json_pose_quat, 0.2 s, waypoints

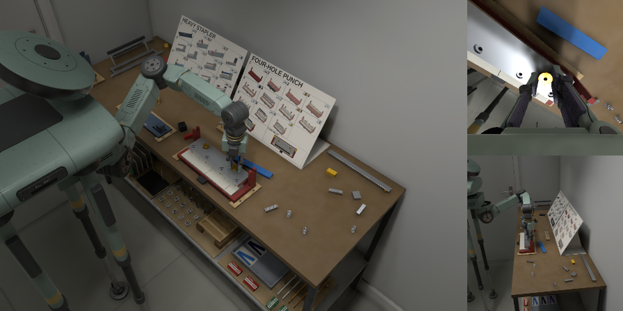R 581 -217 82, 0 0 -100, 61 -80 0, 23. Base. Camera -123 -926 1201, 48 49 -73, 71 -70 0
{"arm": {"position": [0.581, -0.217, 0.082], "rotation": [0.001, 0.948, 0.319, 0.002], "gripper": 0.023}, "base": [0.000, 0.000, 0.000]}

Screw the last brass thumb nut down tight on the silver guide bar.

{"arm": {"position": [0.581, -0.217, 0.081], "rotation": [0.001, 0.995, 0.100, 0.001], "gripper": 0.000}}
